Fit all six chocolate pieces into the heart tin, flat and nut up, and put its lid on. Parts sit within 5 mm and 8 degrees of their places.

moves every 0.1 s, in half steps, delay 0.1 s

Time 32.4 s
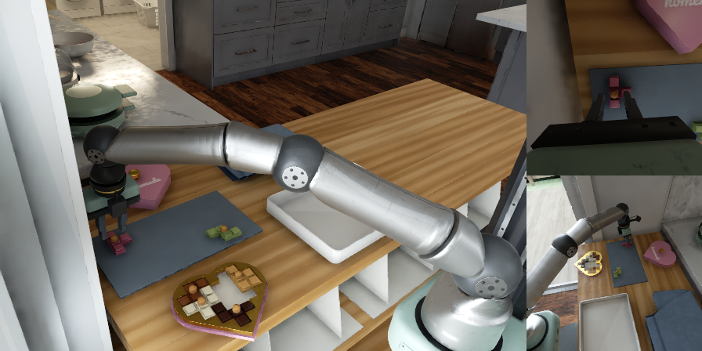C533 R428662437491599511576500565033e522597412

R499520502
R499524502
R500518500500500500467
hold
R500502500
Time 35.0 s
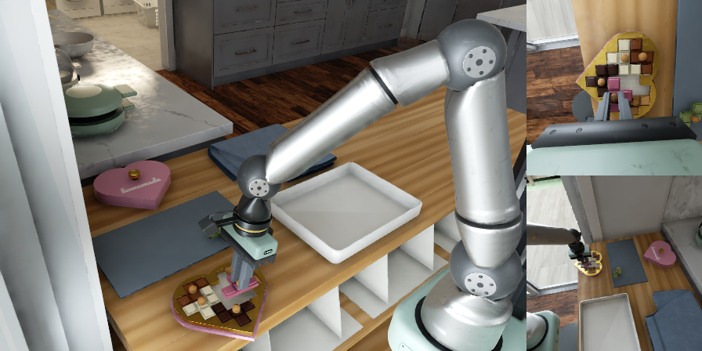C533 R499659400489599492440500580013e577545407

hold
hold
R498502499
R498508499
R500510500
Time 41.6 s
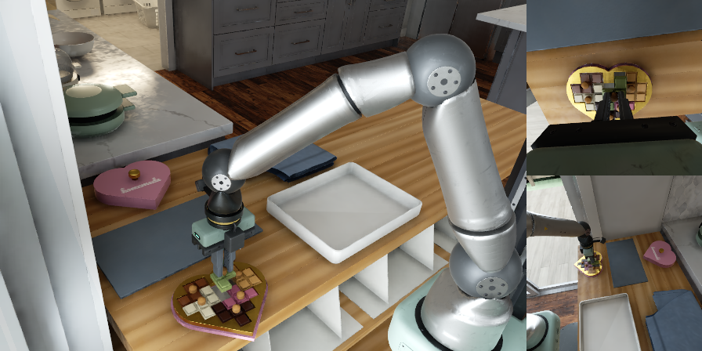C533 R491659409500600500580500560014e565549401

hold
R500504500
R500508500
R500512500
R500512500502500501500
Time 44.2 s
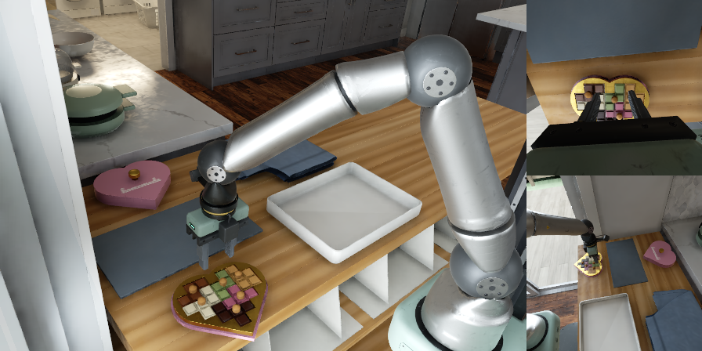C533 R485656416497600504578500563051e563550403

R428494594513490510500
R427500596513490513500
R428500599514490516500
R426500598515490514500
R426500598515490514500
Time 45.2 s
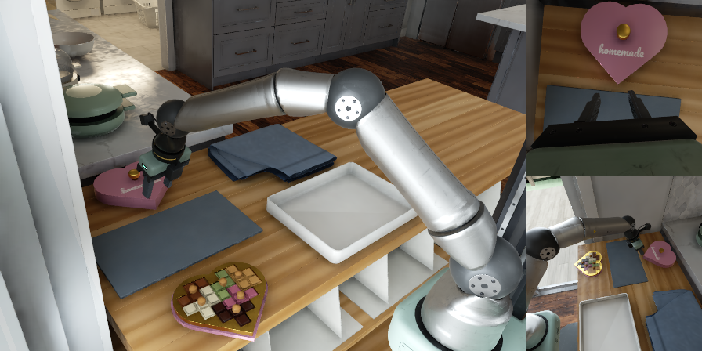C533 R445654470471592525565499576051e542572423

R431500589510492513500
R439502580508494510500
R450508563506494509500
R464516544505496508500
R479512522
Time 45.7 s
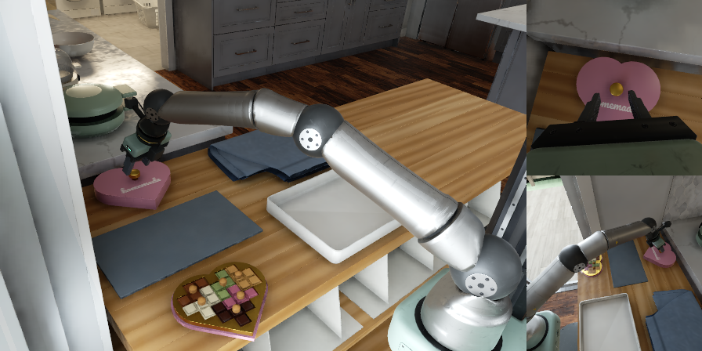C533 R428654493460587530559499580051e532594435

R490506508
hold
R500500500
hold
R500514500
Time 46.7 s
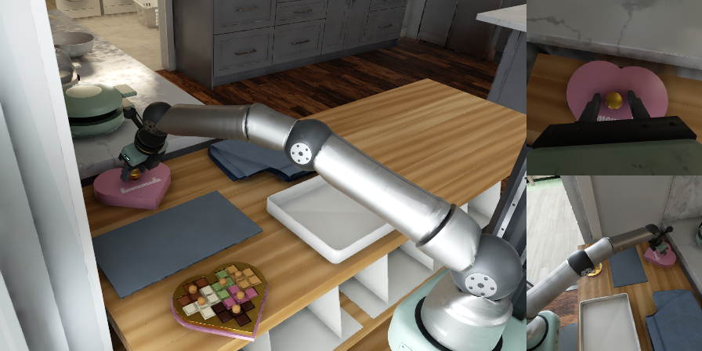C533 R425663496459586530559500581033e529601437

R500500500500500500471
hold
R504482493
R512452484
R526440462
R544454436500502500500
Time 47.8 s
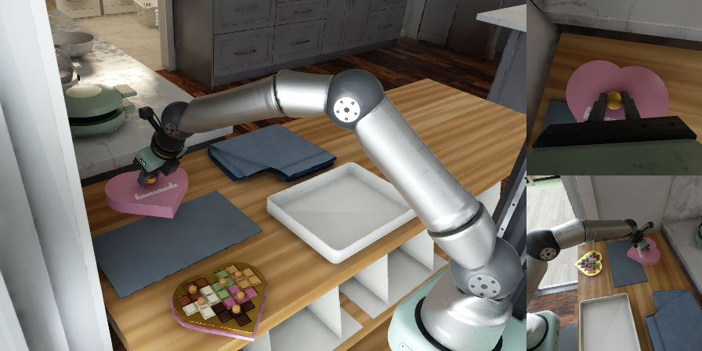C533 R442651472459585532560500580029e544569420

R571500400498504499500e552442438
R570500398e551450433
R569502399501504498500e551458433
R571500400
R571500400499504497500
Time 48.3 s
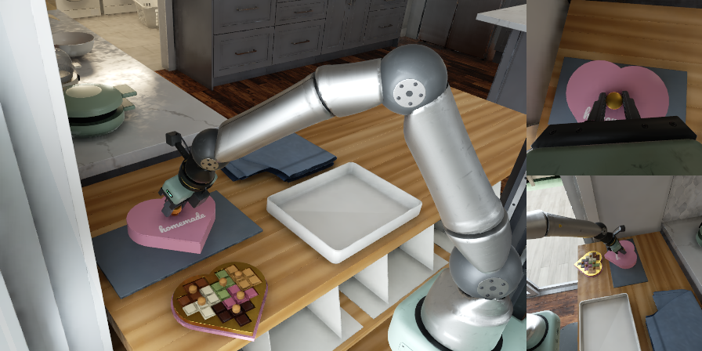C533 R462651444460585533563500578029e558553401

R569500399
R569502399500504500500
R567500403
R561500413
R549504427501502498500
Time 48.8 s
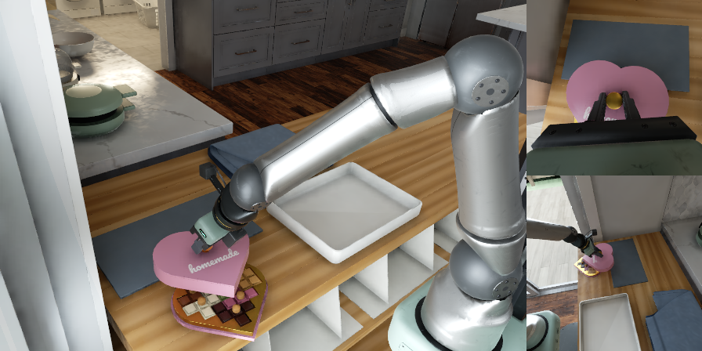C533 R479651419460585534565500576029e575545387

R535510447
R521512466
hold
R502500497
hold
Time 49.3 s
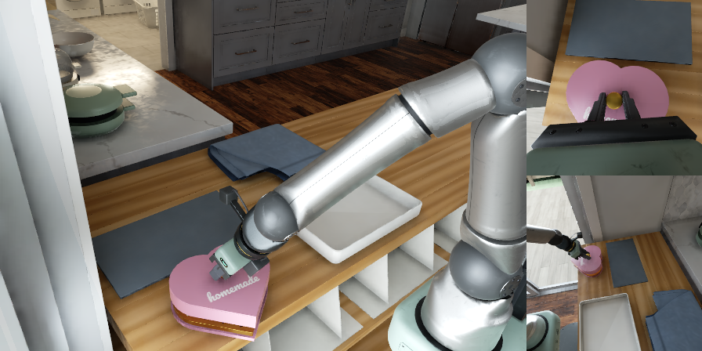C533 R490653403461586534566500575029e580543384

R500500500
R500502500
R500506500
R500510500498500499500
R500510500
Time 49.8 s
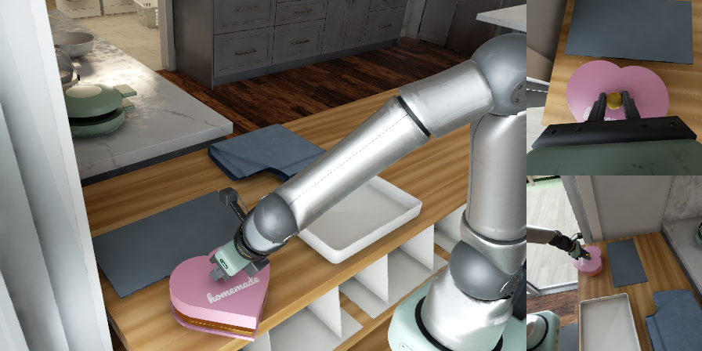C533 R490654403461586534566500575029e580544383

R500510500
R500510500
R500512500
R500512500
R500510500
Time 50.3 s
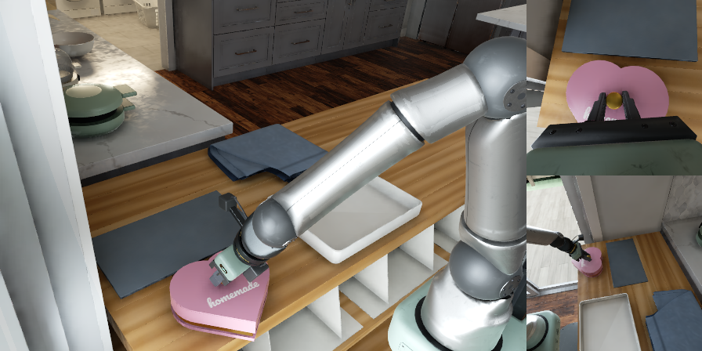C533 R490658403462586534566500575029e578544382

R500508500
R500510500
R500510500
R500510500
R500510500
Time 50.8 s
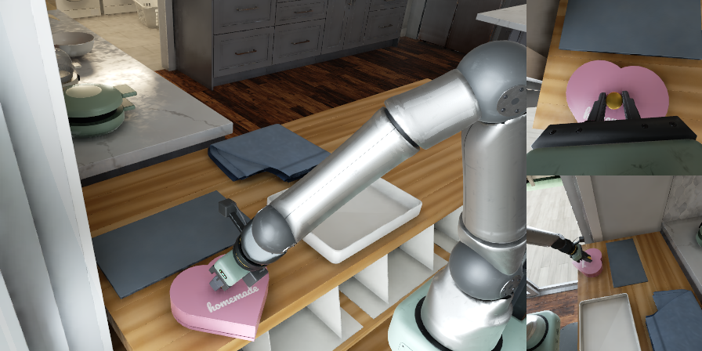C533 R490660403462586534566500575029e576545381

R500506500
R500500500
hold
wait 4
R500500500500500500515
hold
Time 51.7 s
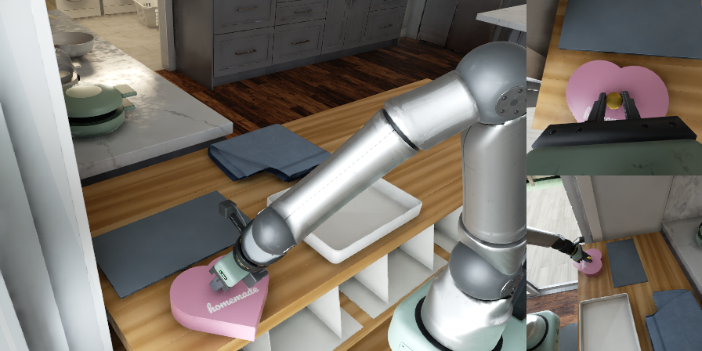C533 R490661403462586534566500575030e575546381

hold
R503488499
R508468495500500500522
R511446490
R513428487
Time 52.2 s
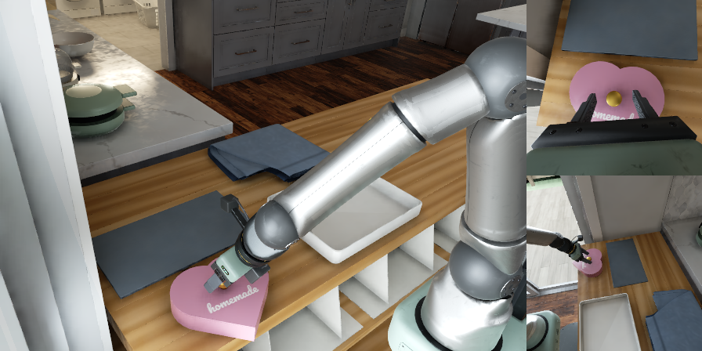C533 R491656403462586534566500575066e578544382

R516420486
R518420485
R515432488
R511448490
R506470494
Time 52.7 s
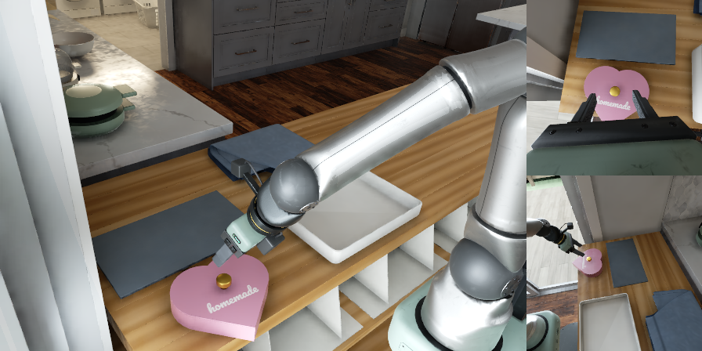C533 R495636399461586534566500575066e594540390

R501488498
hold
R500500500
hold
hold
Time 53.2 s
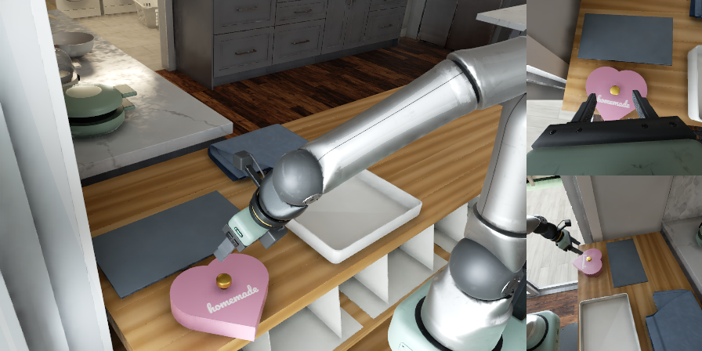C533 R496633398462586534566500575066e597540391

hold
hold
hold
hold
hold
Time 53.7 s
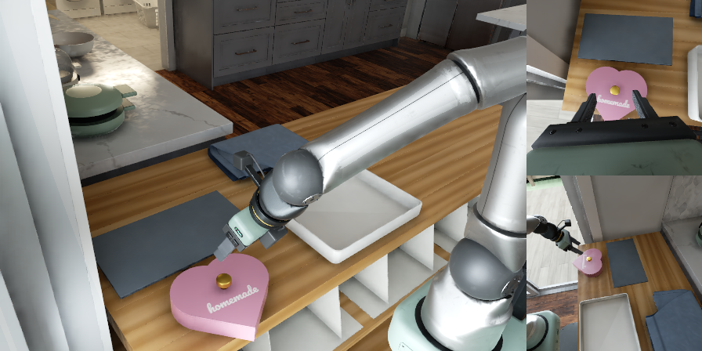C533 R495633398462586534566500575066e597540391

done
